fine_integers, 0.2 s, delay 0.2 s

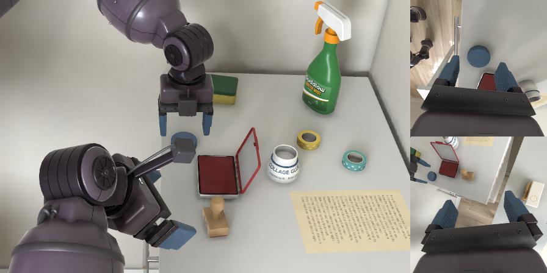R 708 -59 182, 57 42 -70, 46 -88 -15, 94. L 750 295 51, 1 1 -100, 100 5 1, 71. Camera 698 -688 816, 7 78 -63, 100 -4 6
70787,-5866,18218,-25810,-5483,-9993,9400,74952,29461,5068,21631,22777,134,7122

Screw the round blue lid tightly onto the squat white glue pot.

70770,-5867,18284,-25787,-5490,-10032,9400,75005,29412,1668,21622,22754,139,7122
